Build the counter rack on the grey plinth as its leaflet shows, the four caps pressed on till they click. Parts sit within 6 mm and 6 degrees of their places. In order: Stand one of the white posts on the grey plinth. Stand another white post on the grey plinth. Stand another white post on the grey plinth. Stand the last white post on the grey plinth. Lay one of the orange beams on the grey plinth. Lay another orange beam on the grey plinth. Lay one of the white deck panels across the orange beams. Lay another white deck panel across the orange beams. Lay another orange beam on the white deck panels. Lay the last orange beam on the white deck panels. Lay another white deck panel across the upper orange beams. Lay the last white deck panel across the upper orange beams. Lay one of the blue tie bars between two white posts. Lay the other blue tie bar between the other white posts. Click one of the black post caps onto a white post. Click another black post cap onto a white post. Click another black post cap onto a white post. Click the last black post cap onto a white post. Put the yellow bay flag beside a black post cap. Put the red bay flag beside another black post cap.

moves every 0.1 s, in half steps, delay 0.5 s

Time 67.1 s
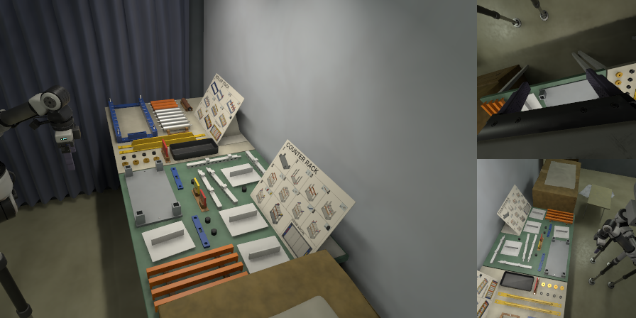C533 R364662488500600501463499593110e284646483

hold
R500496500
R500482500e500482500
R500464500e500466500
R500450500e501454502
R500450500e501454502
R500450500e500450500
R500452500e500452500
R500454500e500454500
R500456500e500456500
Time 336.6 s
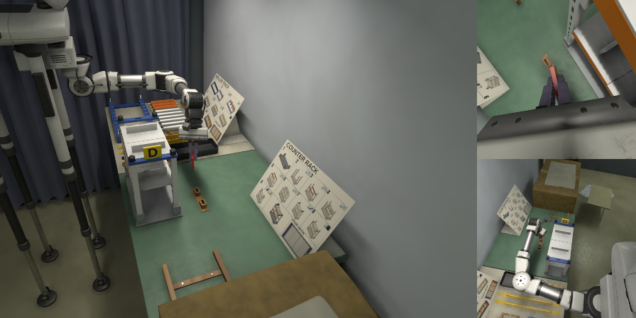C533 R466671520499594465400501505007e423630619

R446416552501542502500
R437426549501544502500
R424444548500544503500e475464537
R413458546500544503500e469462543
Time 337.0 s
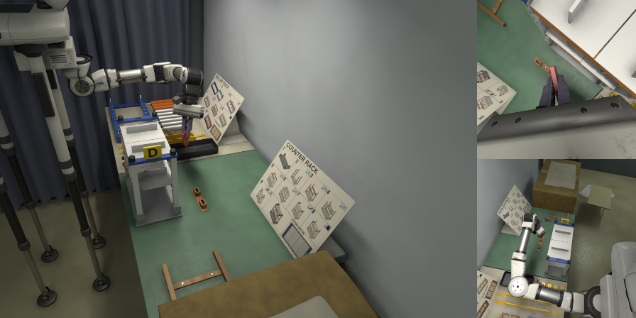C533 R457651531490594467406501534007e421622625

R400476545500542500500e462460551
R392486544500542500500e467478547
R386496543501542502500e469490546
R387500540500542503500e465482544
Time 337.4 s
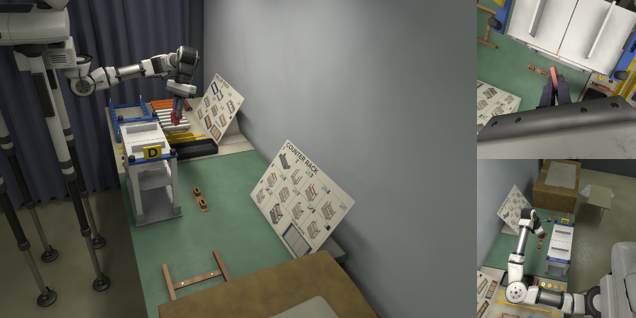C533 R447637539481594471417501556007e419618629

R393512538500540503500e467488540
R406522534500534503500e477506533
R439534521500522503500
R472536509500510503500
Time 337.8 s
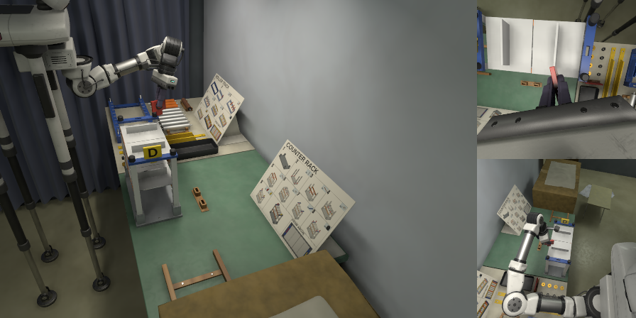C533 R424633549474594479440501580007e410611641

R494526502
R500510500500502500500
hold
hold
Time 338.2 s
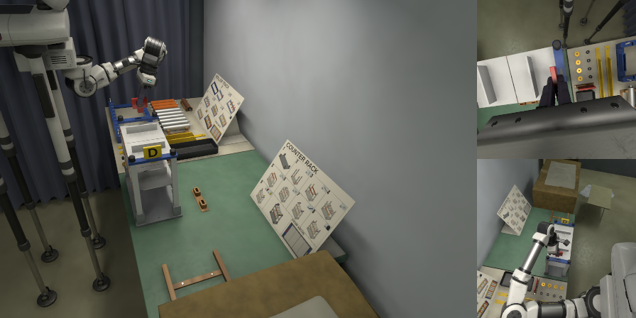C533 R407636555469594485458500591007e406610647

hold
R500502500
R499506498
R499510498
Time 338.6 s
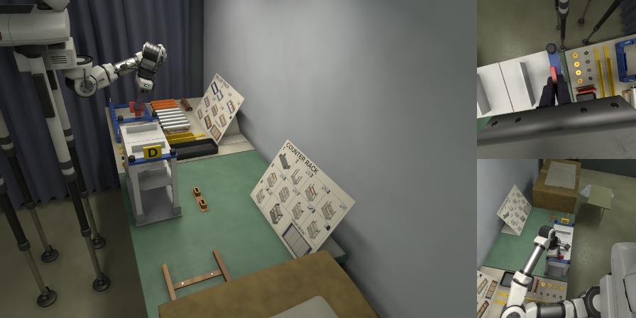C533 R405640556468594486461500592007e405613648

R499512498
R500514500
R500514500
R500512500
R500512500
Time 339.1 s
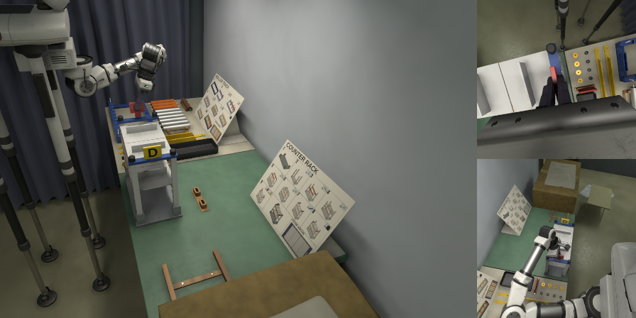C533 R405641556468594486461500592007e406613648

R500512500
R500512500
R500512500
R500512500
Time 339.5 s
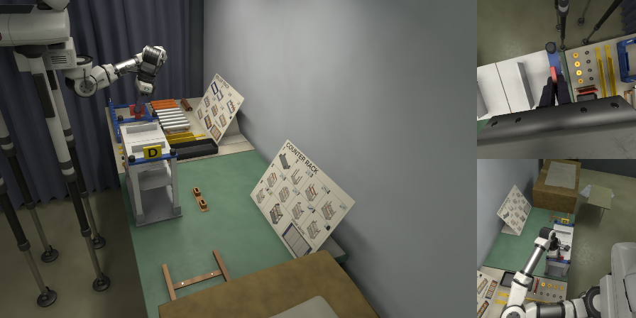C533 R405644556468594487461500592007e406615648

R500512500
R500510500
R500500500
hold
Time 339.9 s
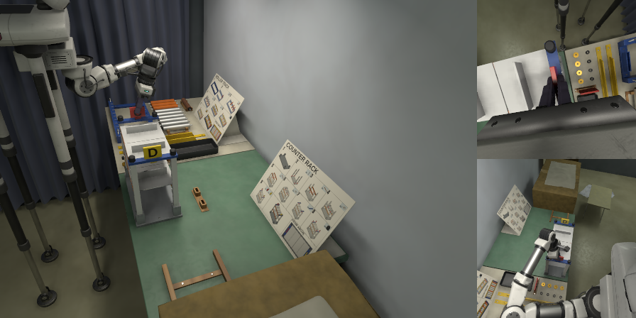C533 R405646556468594487461500592007e406616649

hold
hold
hold
hold
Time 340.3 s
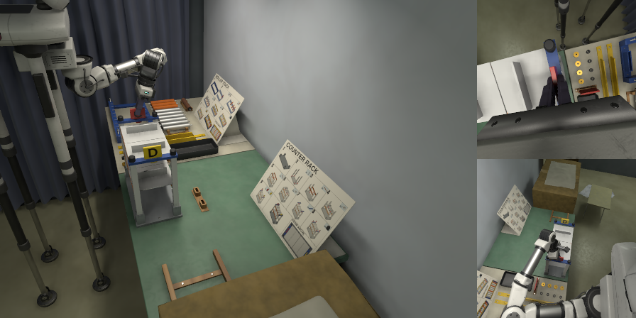C533 R405647556469594486461500592007e406617649

R500500500500500500514
hold
hold
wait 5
R500470500
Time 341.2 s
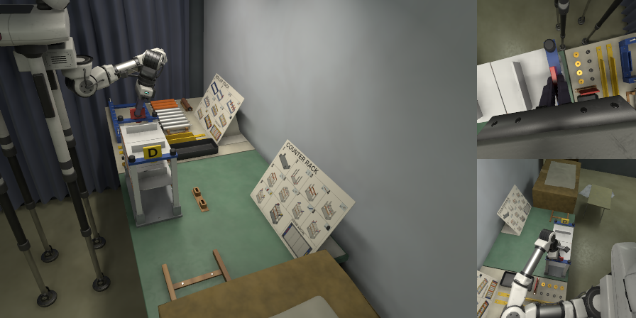C533 R405647556468594487461500592008e406617649

R498440504
R490422524
R479426546500500500539e460458530
R473434563e446462545
R471444564e446472545
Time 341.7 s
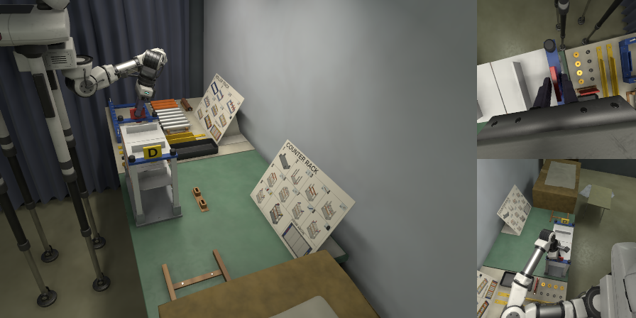C533 R405646556468594487461500592021e406616649

R476458553e451474534
R485472537e452468529
R492486520e467474516
R496494508
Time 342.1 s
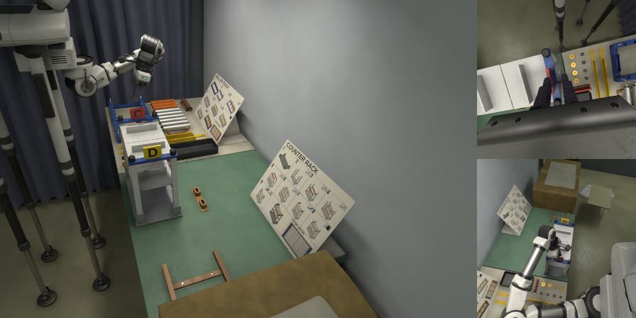C533 R403632562468594486461500592024e402611651

hold
hold
hold
hold
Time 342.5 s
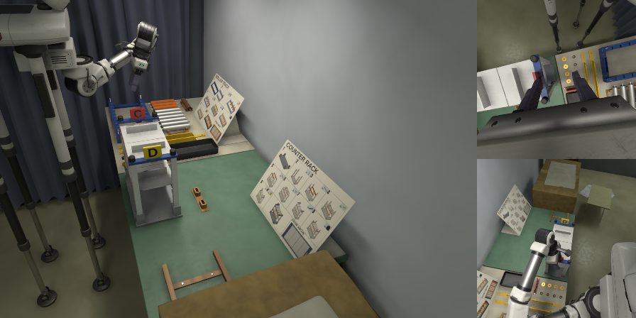C533 R398625571468594486461500592060e392604659

hold
hold
hold
hold
